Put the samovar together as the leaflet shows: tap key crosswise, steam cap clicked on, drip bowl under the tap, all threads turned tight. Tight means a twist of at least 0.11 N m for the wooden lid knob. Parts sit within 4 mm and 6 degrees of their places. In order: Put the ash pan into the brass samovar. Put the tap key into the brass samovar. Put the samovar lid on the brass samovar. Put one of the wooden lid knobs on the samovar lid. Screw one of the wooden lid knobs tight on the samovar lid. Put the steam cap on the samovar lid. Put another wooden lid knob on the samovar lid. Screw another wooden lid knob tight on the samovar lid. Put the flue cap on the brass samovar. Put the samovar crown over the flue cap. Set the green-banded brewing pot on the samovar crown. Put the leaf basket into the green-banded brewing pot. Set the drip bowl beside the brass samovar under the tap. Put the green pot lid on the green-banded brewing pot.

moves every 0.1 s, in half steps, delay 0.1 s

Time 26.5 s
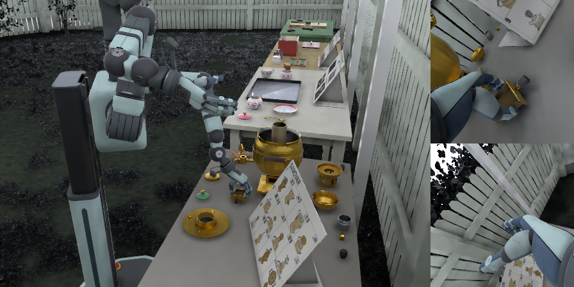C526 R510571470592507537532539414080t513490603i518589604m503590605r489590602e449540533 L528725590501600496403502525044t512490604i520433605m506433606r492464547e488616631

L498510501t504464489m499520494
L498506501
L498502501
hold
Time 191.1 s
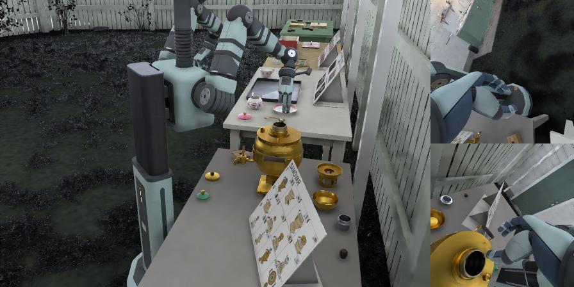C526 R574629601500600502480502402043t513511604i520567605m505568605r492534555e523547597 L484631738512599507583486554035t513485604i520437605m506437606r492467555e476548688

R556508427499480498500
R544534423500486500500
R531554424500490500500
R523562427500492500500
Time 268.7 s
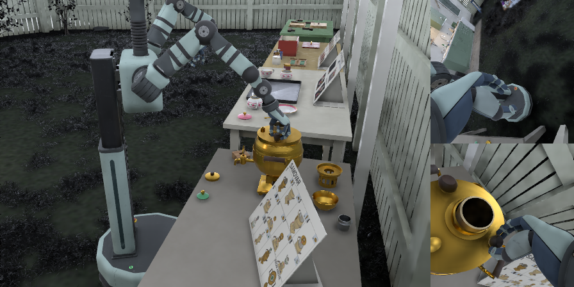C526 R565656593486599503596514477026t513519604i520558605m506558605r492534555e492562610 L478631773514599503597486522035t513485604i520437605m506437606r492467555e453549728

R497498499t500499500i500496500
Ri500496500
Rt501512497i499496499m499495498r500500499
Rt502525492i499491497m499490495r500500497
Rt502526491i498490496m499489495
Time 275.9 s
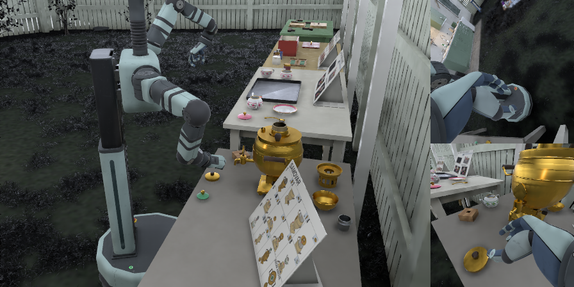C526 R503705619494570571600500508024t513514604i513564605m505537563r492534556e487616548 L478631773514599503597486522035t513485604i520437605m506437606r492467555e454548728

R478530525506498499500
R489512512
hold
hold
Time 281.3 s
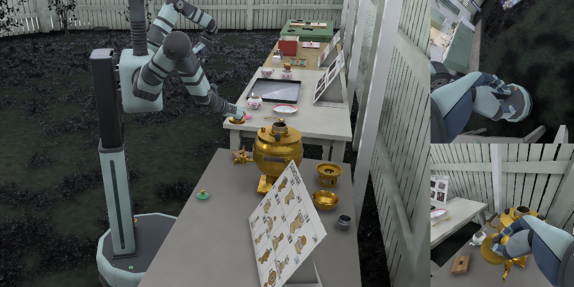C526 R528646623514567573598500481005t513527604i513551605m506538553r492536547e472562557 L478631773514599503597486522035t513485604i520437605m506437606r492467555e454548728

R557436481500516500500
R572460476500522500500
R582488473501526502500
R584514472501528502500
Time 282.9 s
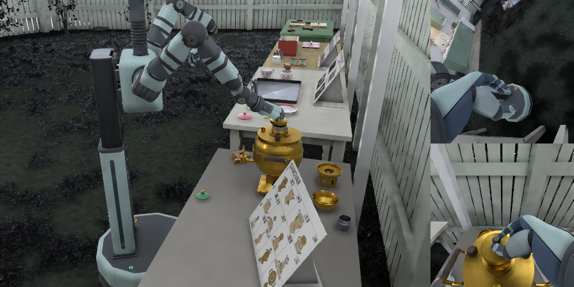C526 R568643609542567562582501443005t513527604i513551605m506538553r492536547e484558579 L478631773514599503597486522035t513485604i520437605m506437606r492467555e453548728

R501512497
R497512499
R497510499
R497508499
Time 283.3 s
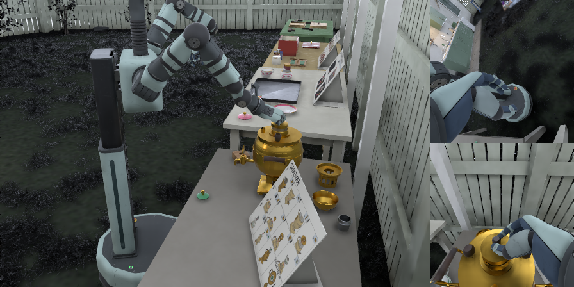C526 R568646608542567561582501443005t513527604i513551605m506538553r492536547e486559579 L478631773514599503597486522035t513485604i520437605m506437606r492467555e453548728

R497506499
hold
R497502499
hold
hold
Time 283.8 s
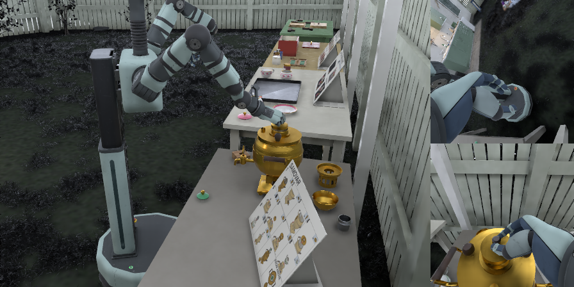C526 R568647608542567561582500443006t513526604i513552605m506538553r492536547e487560579 L478631773514599503597486522035t513485604i520437605m506437606r492467555e453548728

Rt502514495i502487495
Rt501505499i501496499
Rt500499500i500501500
hold
Rt500499500
Ri500501500
R498498501t500497500i500503500
Rt500493500i500508500m500499502r500499502
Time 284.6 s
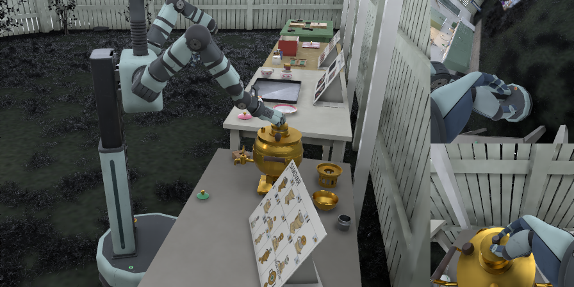C526 R568647608542567561582501443009t513524604i513554605m506538553r492536547e487561579 L478631773514599503597486522035t513485604i520437605m506437606r492467555e454548728

Rt500493500i500508500m500499506r500499504
Ri500505500m500499507r500498505
Rm500499506r500499505
Rm499500504r500500504
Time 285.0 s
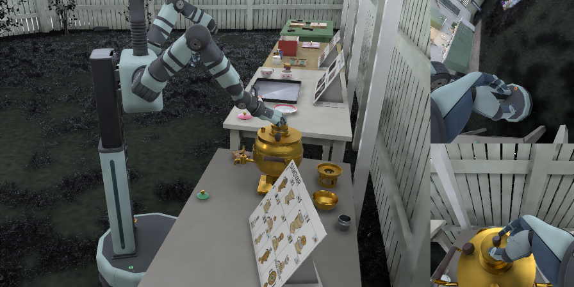C526 R568647608542567561582501443019t513517604i513561605m506537559r492534552e487561579 L478631773514599503597486522035t513485604i520437605m506437606r492467555e453548728

Rr500500503
hold
Rm500500501
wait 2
R496490498
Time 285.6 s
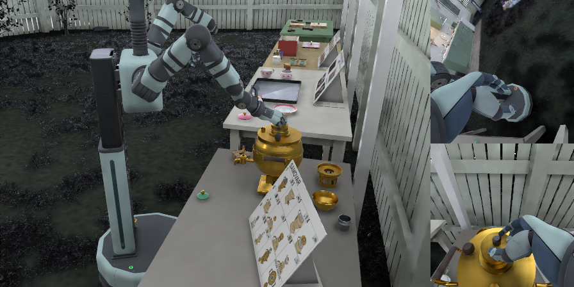C526 R568647608542567561582501443019t513517604i513562605m505536562r492534555e487560579 L478631773514599503597486522035t513485604i520437605m506437606r492467555e453548728

R494480494
R490470487
R483464480
R481466477
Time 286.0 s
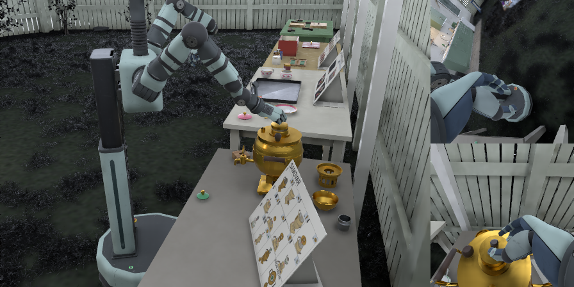C526 R566642606542567561582500443019t513517604i513562605m505536562r492534555e482557577 L478631773514599503597486522035t513485604i520437605m506437606r492467555e453548728

R484474477
R489486486
hold
hold
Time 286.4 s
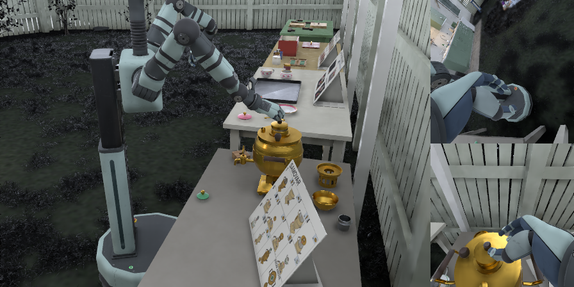C526 R564638603542567561582501443019t513517604i513562605m505536562r492534555e478555575 L478631773514599503597486522035t513485604i520437605m506437606r492467555e454548728

hold
hold
Rt500497501i500504501m500500504r500500501
Rt500489502i501511502m499504519r499499511
Rt500480500i502519500m498523536r498509533
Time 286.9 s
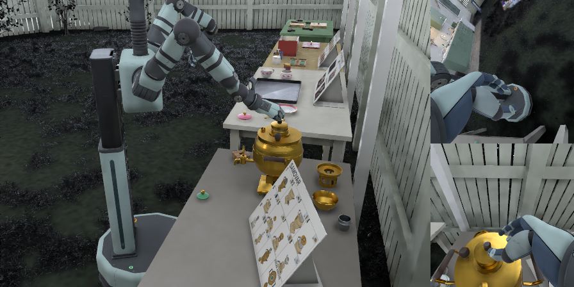C526 R564638603542567561582501443026t513513605i513567606m505536569r492533558e478555575 L478631773514599503597486522035t513485604i520437605m506437606r492467555e453548728

Rt500477498i502521498m499544537r497539545
Ri502513498m499544522r498554534
Ri503509498m500529507r500541514
Rm500516500r501522500
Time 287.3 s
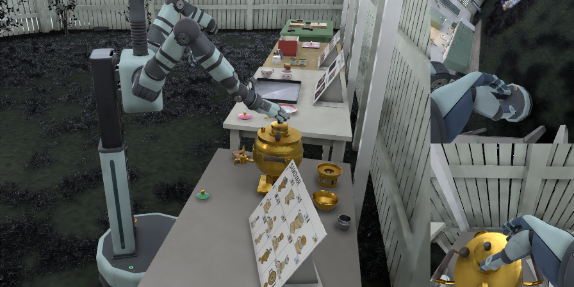C526 R564638603542567561582501443078t513492604i516586605m503579605r489575604e478555575 L478631773514599503597486522035t513485604i520437605m506437606r492467555e453548728

Rr500510498
Rt500499500
hold
hold
B501499500
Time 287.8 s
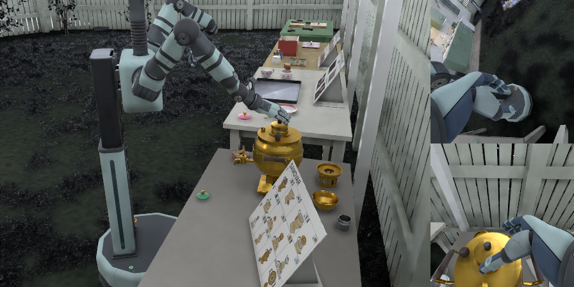C526 R564638603542567561582501443080t513489603i518589604m503589605r489590602e478555575 L478631773514599503597486522035t513485604i520437605m506437606r492467555e453548728

B505496500
B513490500
B523482500
R507504496500500500500 B532475499
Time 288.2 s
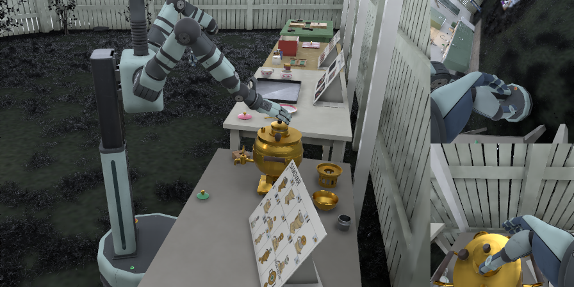C526 R566638602542567561582500443080t513489603i518589604m503589605r489590602e481555574 L479631772514599503596486522035t513485604i520437605m506437606r492467555e456549727

B539469499
B544464499
B549461500
B551460499
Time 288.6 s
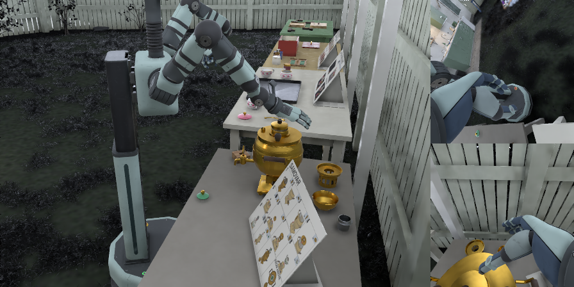C526 R585639591542568560582500443080t513489603i518589604m503589605r489590602e499555564 L499631761514599503597486522035t513485604i520437605m506437606r492467555e475549717

B551460499
B549461499
B545464500
B540468500
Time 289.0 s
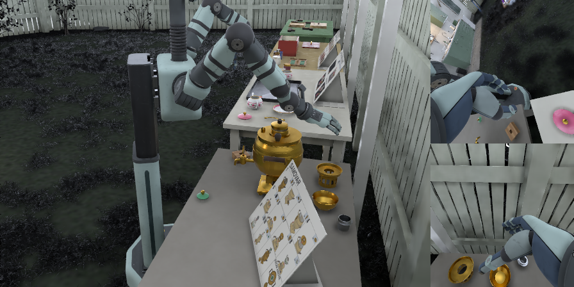C526 R610638578542567560582500443080t513489603i518589604m503589605r489590602e523555550 L524631748514599503597486521035t513485604i520437605m506437606r492467555e499548704

B533473499
R492494503 B525480499
B516488500
hold
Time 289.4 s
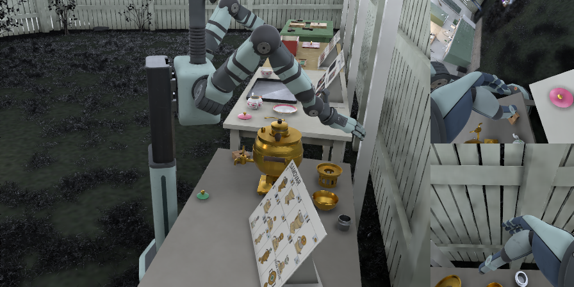C526 R627639568542567561582501442080t513489603i518589604m503589605r489590602e539555541 L541631738514599503597486521035t513485604i520437605m506437606r492467555e516548694

hold
hold
hold
hold
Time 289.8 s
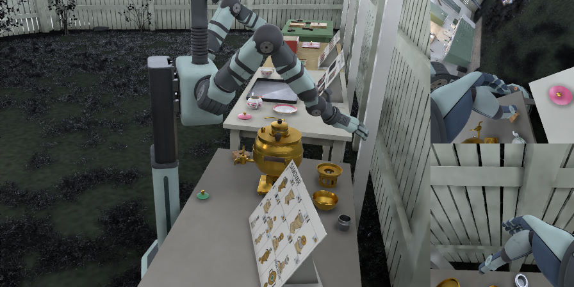C526 R627638568543567560582500442080t513489603i518589604m503589605r489590602e541555540 L541631738514599503597486521035t513485604i520437605m506437606r492467555e517548694

hold
hold
hold
hold
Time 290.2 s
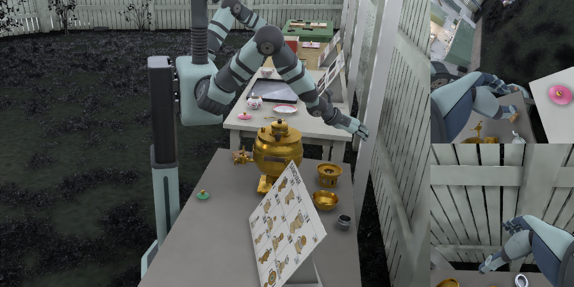C526 R628639567542568560582500442080t513489603i518589604m503589605r489590602e542555540 L543631738514599503597486521035t513485604i520437605m506437606r492467555e518549694

hold
R502518511500500504500t500503501i500494501m500498500r500498500
R508538524501498509500t500507501i500490501m500494500r500495500
R513558536504498514500t500510501i500488501m500491500r500492500
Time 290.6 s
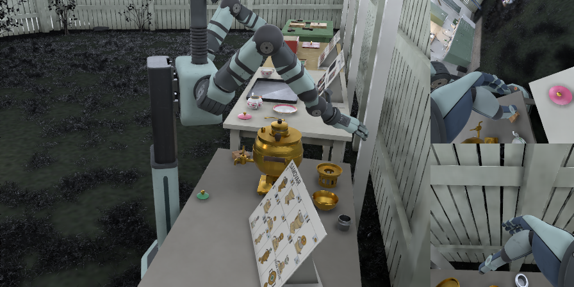C526 R628640568542568561582501442080t513490603i518588604m503589605r489589602e543555541 L542631738514599503597486521035t513485604i520437605m506437606r492467555e518548694

R513570544503498517500t500511500i500489500m500490500r500490500
R512576546503498520500t500510500i500489500m500489500r500490500
R513576548503498520500t500510500i500489500m500489500r500489500
R513576548504498518500t500511500i500489500m500489500r500489500
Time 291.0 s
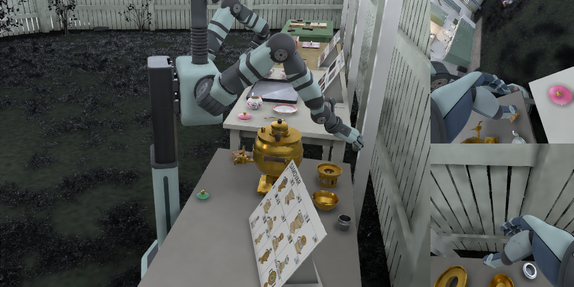C526 R631654577532571563582513444059t513503604i518572605m504577605r489578602e554563547 L542631738514599503597486521035t513485604i520437605m506437606r492467555e518548694

R513576548504498518500t500512500i500490500m500489500r500489500
R512576546503498520500t500511500i500495500m500489500r500489500
R514576545502498518500t500503500i500496500m500495500r500495500
R515576547503498517500t500503500m500495500r500495500
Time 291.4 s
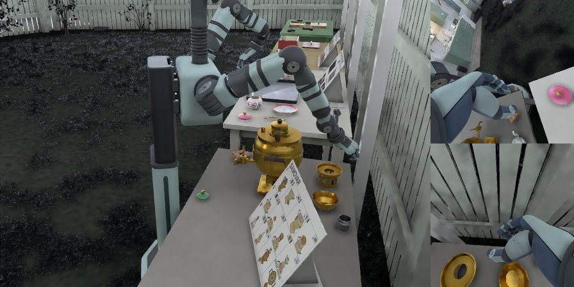C526 R635673589519573566580528446031t513517605i518560605m504562605r489563602e567578557 L542631738514599503597486521035t513485604i520437605m506437606r492467555e518548694

R513576548504498518500t500500499i500499500m500499500
R513576548504498518500t500508499i500497500m500498500
R514574545503498517500t500502500i500500501
R512562538502498515500t500504500i500498500m500498500
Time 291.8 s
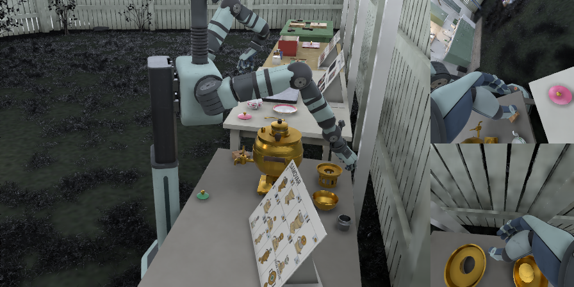C526 R638688599509573568576539448027t513519604i518558605m504560605r489560602e572590563 L542631738514599503597486521035t513485604i520437605m506437606r492467555e518548694

R508544528502500511500t500499501i500501500m500499500
R502522515501500506500
hold
Rt500499500
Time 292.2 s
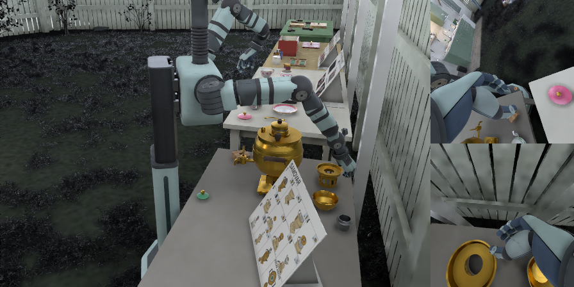C526 R640699605502572569573547450025t513521605i518558605m504558605r489559602e574602568 L542631738514599503597486521035t513485604i520437605m506437606r492467555e517548694

hold
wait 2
R499498498
R501498497
hold
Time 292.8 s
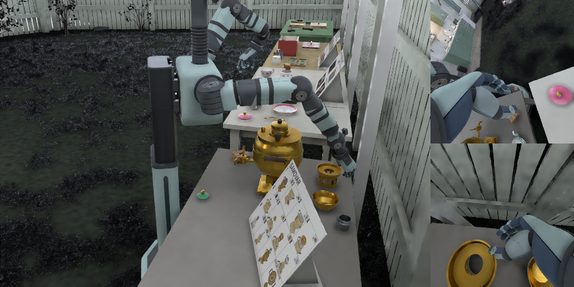C526 R640699605502572569573546450026t513520605i518559605m504558605r489559602e574601568 L542631738514599503597486521035t513485604i520437605m506437606r492467555e518548694

hold
hold
R497508507
R498518515
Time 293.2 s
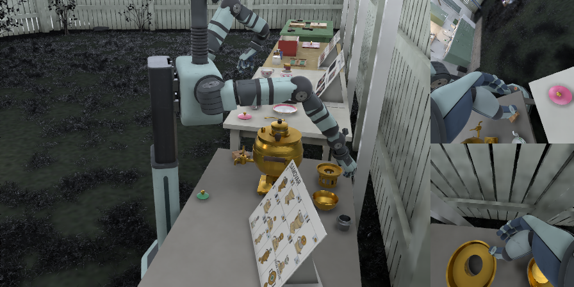C526 R641699605502572569573546450026t513520605i518559605m504558605r489559602e574602568 L542631738514599503597486521035t513485604i520437605m506437606r492467555e518548694

R501528525499500498500
R501532528
R500532526
R499526522
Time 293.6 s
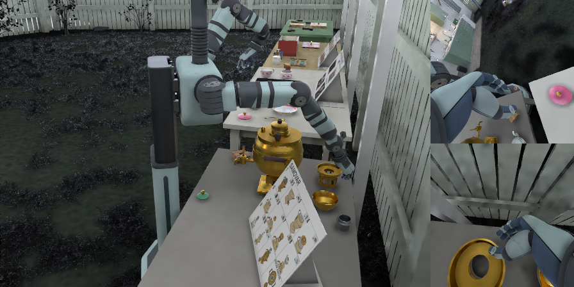C526 R641705610502573569573546449026t513520605i518559605m504558605r489559602e574608572 L542631738514599503597486521035t513485604i520437605m506437606r492467555e518548694

R500520514
R498516508
R498514504
R498508504
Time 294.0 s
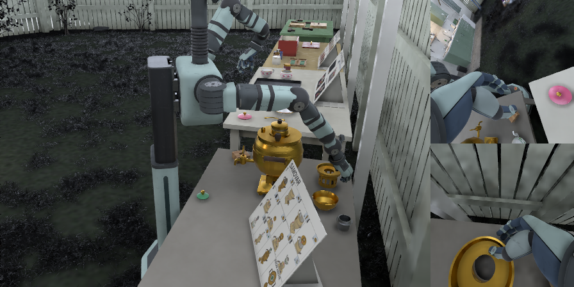C526 R642710613502573569573546449026t513520605i518559605m504558605r489559602e574614575 L542631738514599503597486521035t513485604i520437605m506437606r492467555e518548694

R497504502
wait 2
R499498498
hold
Rt500503500i500498500m500499500r500498500
Rt500506500i500495500m500495500r500494500
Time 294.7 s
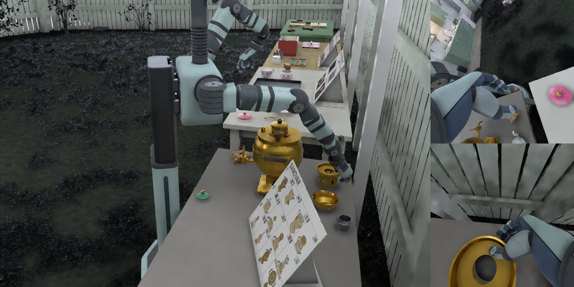C526 R642711614502573569573546449026t513520605i518558605m504558605r489559602e574615576 L542631738514599503597486521035t513485604i520437605m506437606r492467555e518548694

Ri500495500
Rt500505500i500494500m500495500r500494500
Rt500505500i500494500m500495500r500494500
Rt500505500i500494500m500495500r500494500
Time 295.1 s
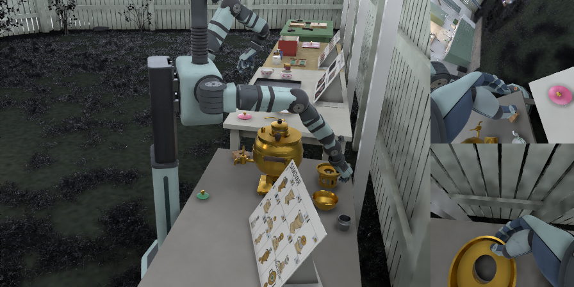C526 R642711614502573569573546449012t513527605i518551606m504552605r489552603e574615576 L542631738514599503597486521035t513485604i520437605m506437606r492467555e518548694

Rt500505500i500494500m500495500r500494500
Rt500505500i500494500m500495500r500494500
Rt500505500i500494500m500495500r500494500
Rt500506500m500500499
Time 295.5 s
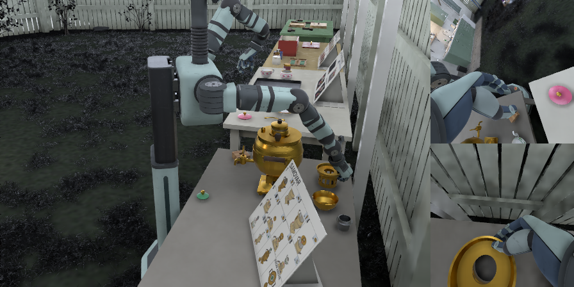C526 R642711614502573569573546449002t513532605i518545606m504547606r489545603e574615576 L542631738514599503597486521035t513485604i520437605m506437606r492467555e518548694

Rt501512495i499493497m500497498r500496499
Rt502524488i499487493m500493496
R497498499t504531481i498482490m500490495r501494497
R497492499
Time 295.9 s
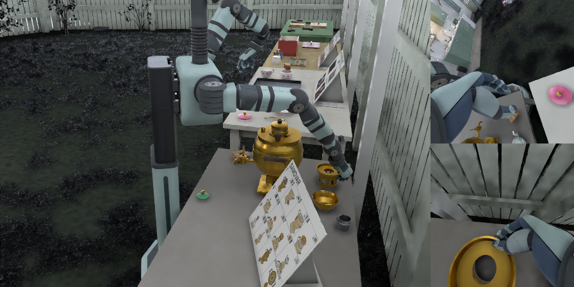C526 R642711614502573569573546449000t513534604i519543605m503546605r489542603e574615576 L542631738514599503597486521035t513485604i520437605m506437606r492467555e518548694

R499484498i496482491
R499474498t503530483
R499470498t503527486i497483492m502492497
R499472498t504528485i497481491r501497499
